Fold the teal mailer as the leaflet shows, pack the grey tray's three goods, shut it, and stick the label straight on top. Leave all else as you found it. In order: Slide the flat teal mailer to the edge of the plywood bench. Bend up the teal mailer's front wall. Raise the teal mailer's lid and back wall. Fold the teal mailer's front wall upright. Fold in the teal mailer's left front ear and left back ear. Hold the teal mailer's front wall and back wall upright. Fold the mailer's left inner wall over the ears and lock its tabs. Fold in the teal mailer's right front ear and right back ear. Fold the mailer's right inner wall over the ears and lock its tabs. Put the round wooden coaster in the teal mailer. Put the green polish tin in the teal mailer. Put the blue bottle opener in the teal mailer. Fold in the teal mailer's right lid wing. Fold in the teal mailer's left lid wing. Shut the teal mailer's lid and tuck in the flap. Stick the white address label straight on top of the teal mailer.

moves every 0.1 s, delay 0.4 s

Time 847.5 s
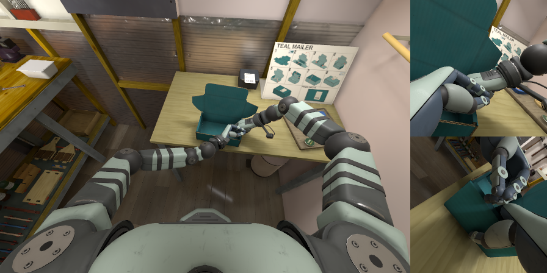C558 R547658351498600502401497517005t512539603i518556605m503556604r490556602e594586292 L543639342597524505504503400000t512465604i518457606m503459605r491459601e434611295 E500558

Rt500499500i500501500m500501500 L476477499500502509500i500485498m501480498r500482498
Rt500497500i500503500m500503500r500503500 L464487497501504515500
Rt500490500i500507500m500507500r500507500 L458492497501505517500m501498500e465469502
Rt500483501i500510500m500510501r500510500 L458494498501505518500e468470499
Rt500479501i499512500m500512501r500511500 L458495498501505518500r500501500
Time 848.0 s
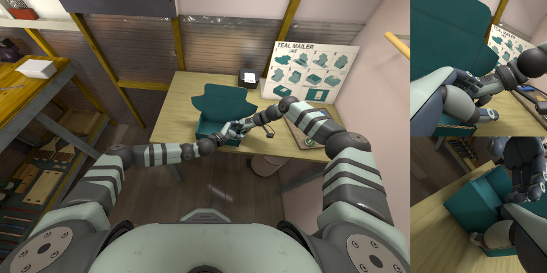C559 R546658350497600501401497516008t512537604i518558605m503558604r490558602e594585291 L539633339595532503503500400052t512492605i518428606m502428606r490428603e429607295 E500558

R500497499t500481500i499512500m500512500r500511500 L459495498500505518500m500501500
R500485498t500484500i500512500m500512500r500511500 L459495498500504518500
R500471498t500486500i500510500m500512500r500511500 L459495498501504519500
R500462498t500488500i500510500m501511500r500509500 L459496499501505519500
R501459498499501500500t500488500i500510498m501511499r500508500e504484500 L461497500501506518500e488478494
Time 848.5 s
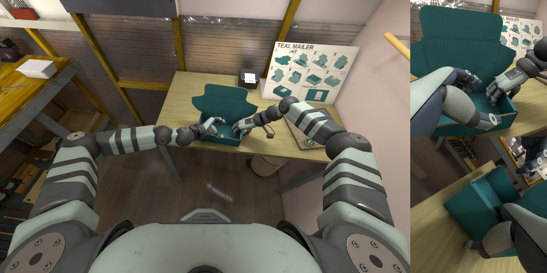C559 R547658350497600501401497516045t512515605i518573605m503572605r490571602e595585291 L514630339577564496494502400060t512497604i518424605m504424605r490424602e408586296 E500558

R503461497499502500500t500489499i500510496m500511497r500510498e505486498 L464497502502507517500e490482494
R506467496500505499500t501489498i500511494m500511495r500513496e508489495 L466497504502508517500e495482497
R508479496500510500500t501490496i500511493m500511494r500512495e512495490 L468497506502508517500e497483498
R510491496500515500500t500492496i500508495r500509496 L468498506503508517500
R511497495499518500500i500504498m500503498r500504498 L468498505503508517500
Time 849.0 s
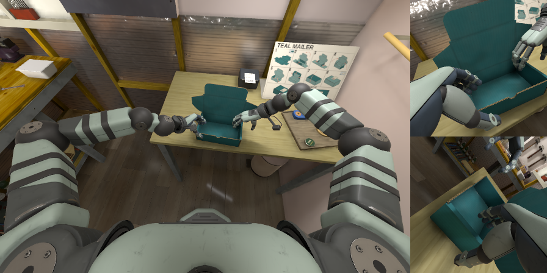C559 R547640350497600501402497518079t512497605i518589604m504589605r489585602e598578290 L493628339554584492485501401060t512497604i518424605m504424605r490424602e401574294 E500558

R512498495499518500500i500500501r500501500 L468498505503508516500
R512498495500518501500i500498501m500498501r500498501 L468498506503508516500
R512499494500518500500t501499500i500497502m500497502r500497502 L467499506503508517500
R513499494500518500500i500497501m500497502r500497502 L468498505503508517500
R513498495500518500500t501500500i500497502m500497502r500498501 L469498505503508516500e500494499
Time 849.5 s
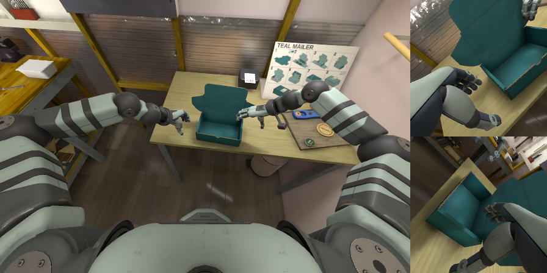C559 R553633348498600501410498544081t512485600i518601597m503601599r489600597e607576281 L473627343520598491468498405060t512497604i518424605m504424605r490424602e397563291 E500558

R513499495500518500500i500497502m500497502 L472499504502507514500e500496499
R512498495500517500500 L476500503502506512500e500496499
R513498495499517500500t499500500i500498501 L486499502501503507500e500499500
R512499495499517500500 Le501499501
R507500496500510500500
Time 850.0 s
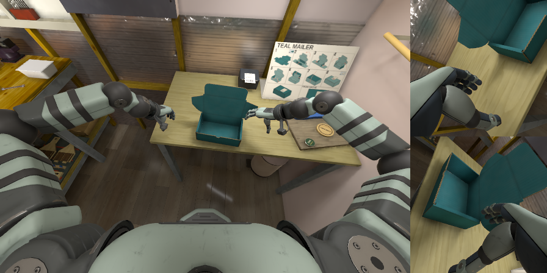C559 R560632346498600502428498570081t513484600i518597600m503597601r489596599e613577273 L456627347492600495457492410060t512497604i518424605m504424605r490424602e396559290 E500558

hold
hold
R499499499500500500500
hold
hold
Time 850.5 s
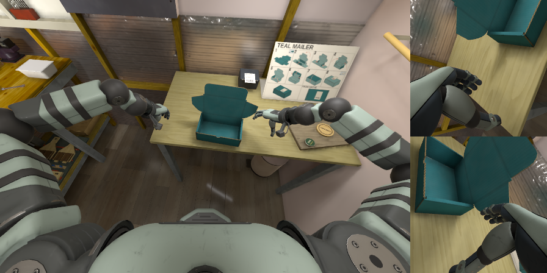C559 R565632344499600501449498586081t513484600i518595601m503595602r490596599e617576267 L451627348483598497454489412060t512497604i518424605m504424605r490424602e396557289 E500558

R505499497500508500500
R511499496500515500500
R513499495500518500500
R513498494500518500500
R513498494500518500500e501503496
R513499495499518500500e500503499
R512500496499518500500
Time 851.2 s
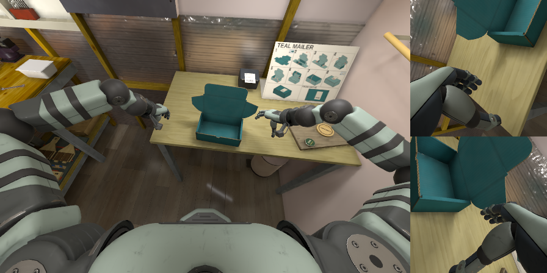C559 R568632343499600501459498591081t512484600i518595601m503595602r490596599e618576265 L451627348483598497454489412060t512497604i518424605m504424605r490424602e396557289 E500558

R513499496500518500500
R513499496500517500500
R514499496500517500500
R518499496499518500500
R525500496499518500500
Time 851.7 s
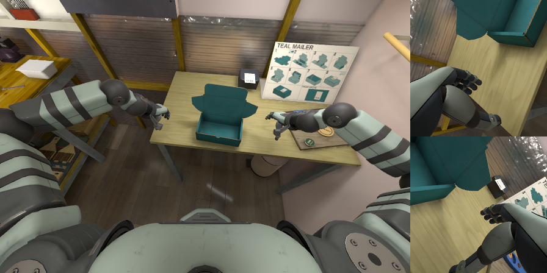C559 R575631341499600501493499600081t512484600i518595601m503595602r490596599e619576263 L451627348483598497454489412060t512497604i518424605m504424605r490424602e396557290 E500558

R533502498500518500500
R540503499500518500500
R543504500500518500500
R543504501500518500500
R543504501500518500500e500503498
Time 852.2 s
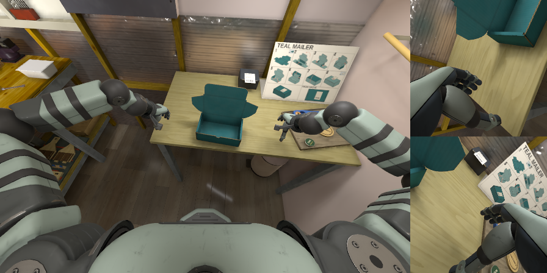C559 R585631339499600501526499597081t512484600i518595601m503595602r490596599e619575263 L451627348483598497454489412060t512497604i518424605m504424605r490424602e396557289 E500558

R542504501500518500500e500503500
R542505501500518500500e499504502
R542504502500517500500
R542504501500518500500
R542504501500518500500
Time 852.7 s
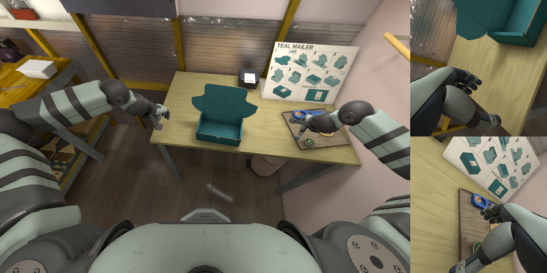C559 R608634340499600501557500582081t512484600i518595601m503595602r490596599e620574259 L451627348483598497454489412060t512497604i518424605m504424605r490424602e396557290 E500558

R542504501500518499500
R541503501500517499500
R533503500500514500500
R522502500500510500500
R511500499
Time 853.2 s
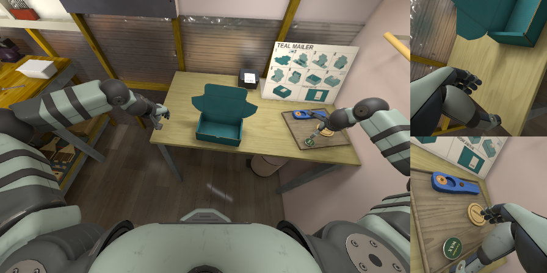C559 R632637340499600501582501558081t512484600i518595601m503595602r490596599e620575261 L451627348483598497454489412060t512497604i518424605m504424605r490424602e396557289 E500558

hold
hold
hold
R499499499
hold
